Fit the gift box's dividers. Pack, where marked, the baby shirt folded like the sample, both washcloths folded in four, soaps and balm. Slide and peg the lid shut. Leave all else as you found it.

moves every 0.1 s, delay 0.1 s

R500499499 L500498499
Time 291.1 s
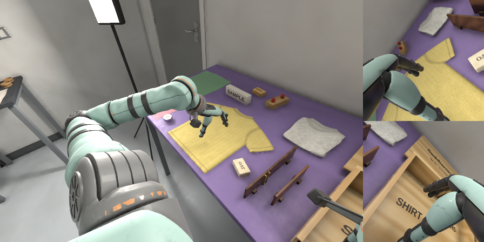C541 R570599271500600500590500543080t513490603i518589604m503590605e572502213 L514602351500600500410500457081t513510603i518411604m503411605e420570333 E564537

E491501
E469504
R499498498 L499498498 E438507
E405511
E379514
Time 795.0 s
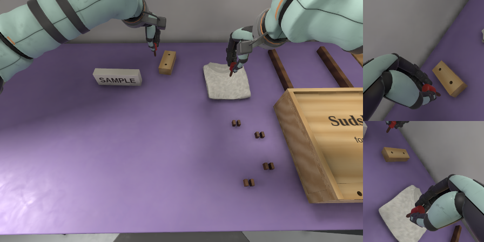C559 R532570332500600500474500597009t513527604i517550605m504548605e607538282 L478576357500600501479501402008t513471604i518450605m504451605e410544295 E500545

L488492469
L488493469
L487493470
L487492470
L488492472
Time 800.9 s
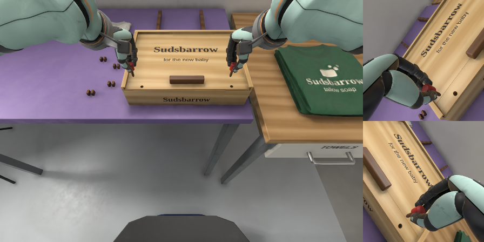C559 R532571332500600500474500597009t513528604i517550605m504548605e607539282 L467571332500600500479500402007t514471604i518450605m503452604e393537284 E500545

R504505499 L504505499
R504507498 L505506498
R504507498 L506506498
R504507499 L506507498t502482493i499514494
R504507499 L505507499
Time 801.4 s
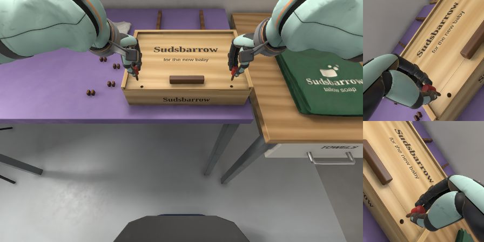C559 R534575332500600500474500597009t513528604i517550605m504548605e609541280 L470574332500600500479500402007t514471604i518450605m503452604e394540286 E500545

R503506499 L503507499
R501506498 L501507499
R500505498 L500505499
R500503499 L500503498
hold
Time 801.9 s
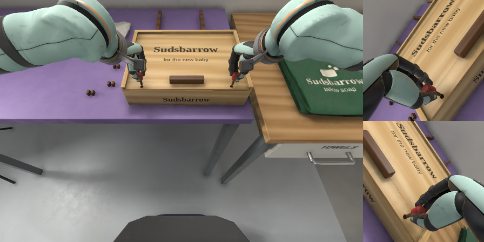C559 R536579331500600500474500597009t513528604i517550605m504548605e610543279 L471579332500600500479500402007t514471604i519450605m503452605e395542286 E500545

L500499499
hold
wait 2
R500500499 L499500499
R500501499 L499501499
R500502499 L499501499
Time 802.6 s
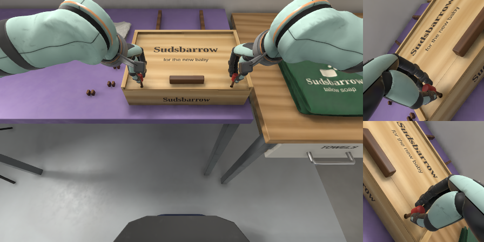C559 R536579332500600500474500597009t513528604i517550605m504548605e610543279 L471580332500600500479500402007t514471604i519450605m503452605e395542286 E500545

R500502499 L500502499
R499502499 L500502499
R499502499 L500502499
R500502499 L500502499
R500502499 L500502498
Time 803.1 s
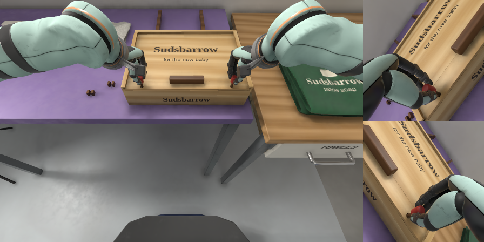C559 R536582332500600500474500597009t513528604i517550605m504548605e610545279 L471582332500600500479500402007t514471604i519450605m503452605e395544286 E500545

R500501499 L500502498
R500501498 L500501499
R500502498 L500501499
R500502499 L500502499
R500502499 L500502499
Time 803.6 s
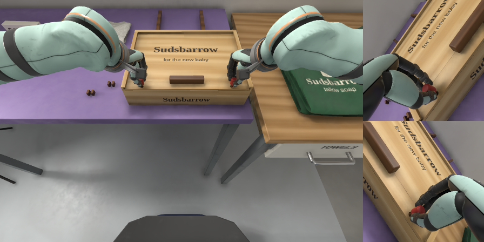C559 R536583332500600500474500597009t513528604i517550605m504548605e610546279 L471583332500600500479500402007t514471604i519450605m503452605e395545286 E500545

R500502499 L500502499
R499502499 L500502499
R499502499 L500502499i498515493
R500502499 L500502499
R500501499t502512496 L500501499
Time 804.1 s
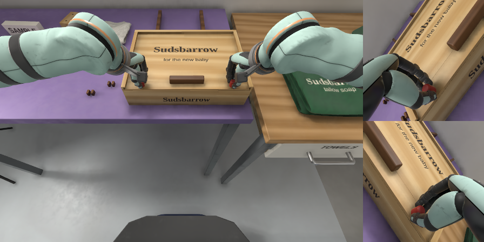C559 R536585332500600500474500597009t512528604i517550605m504548605e610547279 L471585332500600500479500402007t514471604i518451605m503452604e395546286 E500545

R500500499 L500500498
hold
L499499499
hold
hold
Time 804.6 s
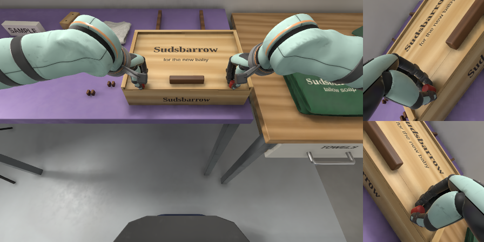C559 R536586332500600500474500597008t513528604i517550605m504548605e610547279 L471586332500600500479500402007t514471604i518451605m503452604e394546286 E500545

hold
R500499499 L500499499
R500500499 L500500499
R500502499 L500501499
R500503499
Rt501514495i500490496m500496498 L500501499
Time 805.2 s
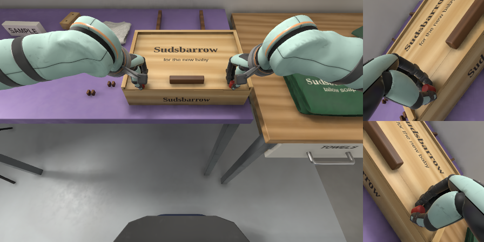C559 R536586332500600500474500597008t513528604i517550605m504548605e610548279 L471586332500600500479500402007t514471604i518451605m503452604e395547286 E500545

Rt501515495i500489496m500495498
Rt501517494i500488495
L500502500
R499503499
R499502499
hold
L500501499
R500502499
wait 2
R500503499 L500502500
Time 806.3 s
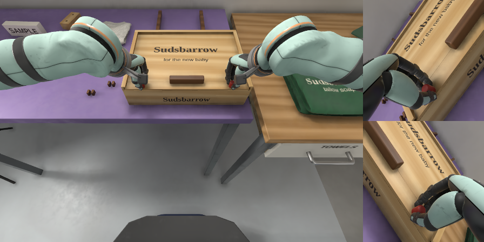C559 R536586332500600500475500597007t513528604i518549605m503548605e610548280 L471586332500600500479500402007t513471604i518451604m503452604e395547286 E500545

R500505499 L500504500
L499505499
R499506499
L500505500
R500507499
L499505500
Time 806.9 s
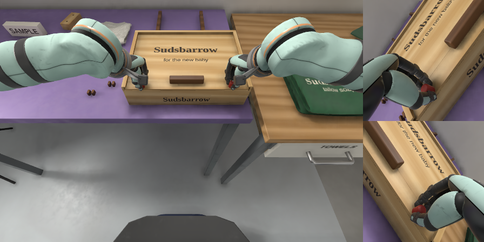C559 R536587333500600501475499597007t513528604i519549604m503548604e610548280 L471587332500600501479501402007t513472604i518452604m503452604e395547287 E500545

Rt502518493i498490496 L499506500
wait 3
R500506500
hold
hold
R500504500t501509497i500494498m500497499 L500505500t501490497i499507497m500502499
R500503500t500501500i500499500m500499500 L500503500t500499500i500501500m500501500
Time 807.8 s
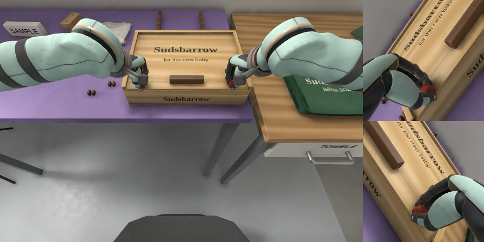C559 R536587333500600501474499597007t513529604i517549604m503548605e610548280 L471587333500600501479501402007t513472604i518452604m503452604e395548287 E500545

Rt500499500i500501500m500501500 Lt500501500i500499500m500499500
R500502499t500499500i500502500m500502500 Lt500501499i500498500m500498500
Rt500499499i500504500m500504500 L499502499t500501499i500496500m500496500
R500502499t500499499i500504500m500504500 Lt500501500i500495501m500496501
Rt500492500i500512501m500513501 Lt500508500i500487502m500487501
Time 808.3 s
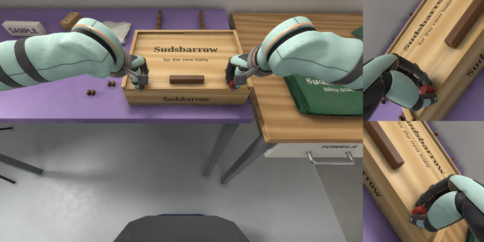C559 R535587332500600500474500597012t513525604i518550604m503549604e610548279 L471587332500600500479500402012t513475604i518451603m503451603e394547286 E500545

Rt500484500i500521501m500521501 L500501499t500513500i500478502m501484501
R500497500t500481501i500530501m501528501 L500497500t500517500i500469501m501476501
R500492500t500481501i500534498m502531498 L500492500t500518500i499464498m501473500
R500485500t500482500i500526497m501523498 L500485500t500519500i498470496m500478500
R500478498t500483499i500511499m500514500 L499478498500501500500t500518499i499488499m500483500
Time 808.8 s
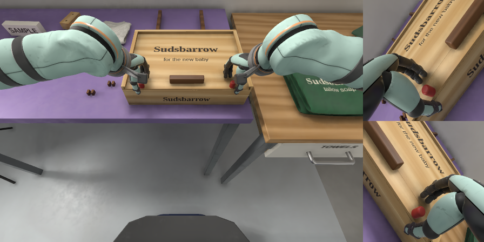C559 R536585332500600500474500597058t512507605i518579605m504577605e610547279 L471585332500600500479500402054t512491604i518422605m504427605e395546286 E500545

R504475495t500487498i500500501 L495474496t500514499
R508475494500499500500t500493499i500498502m499501502 L490475494500502500500i501505502
R513479492500497499500 L485479492500503500500
R517482490500497499500 L481483491500504500500
R519484489499497500500 L478484491499504500500
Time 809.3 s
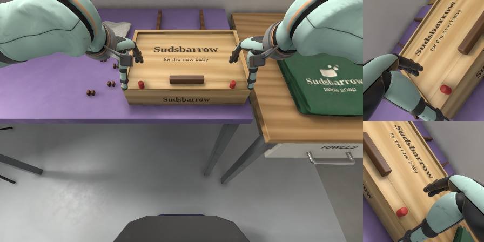C559 R540573329500600500472500596080t512490603i518590604m503590605e615538274 L466573329500600500475500403081t512510603i518411604m504411605e389538280 E500545

R520484489499497500500 L478484490499504501500
R520484488500497500500 L479485490500504501500
R519485488500497500500 L479485490500504500500
R518486490499498499500 L480485491499504500500
R516487491499498500500 L482487493499504500500
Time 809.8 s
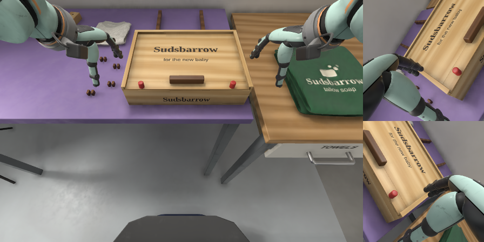C559 R551565323500600500466500594080t512490603i518590604m503590605e622533262 L454565325500600500467500405081t512510603i518411604m504411605e379533269 E500545

R512490493500498500500 L486491494
R508493495 L491493495500501500500
R504496497 L495495497
hold
hold
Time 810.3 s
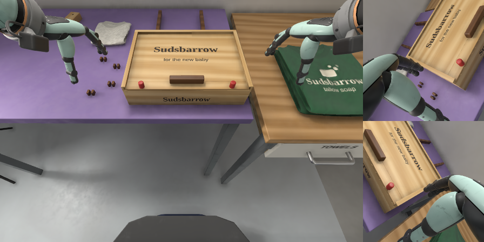C559 R556561321500600500465500594080t512490603i518590604m503590605e624530258 L448561322500600499464499407081t512510603i518411604m504411605e376531264 E500545

R500499499500499500500
hold
hold
L500499499
hold
R501499499
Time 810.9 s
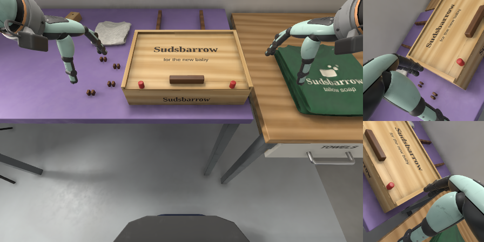C559 R556561321500600500464501593080t512490603i518590604m503590605e625530258 L448561322500600499464499407081t512510603i518411604m504411605e377531264 E500545

R501500499 L500500499
L500500499
hold
hold
hold
